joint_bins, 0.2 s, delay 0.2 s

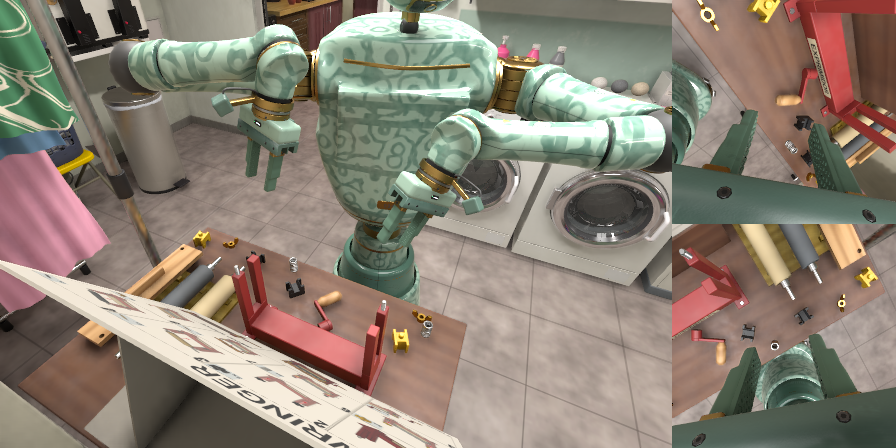R joints 113 58 -84 139 155 -140 -8, 335 -259 272, 12 -23 -96, -61 -79 11, 46. L joints 101 30 -95 130 92 -76 -24, 378 0 187, 24 -41 -88, 44 -76 47, 49. Torso joints 336. Base. Camera 868 -63 619, -77 -8 -64, -11 99 1

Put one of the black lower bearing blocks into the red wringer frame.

128 128 128 128 128 128 128 107 117 110 119 121 97 132 88 113 128 128 128 128
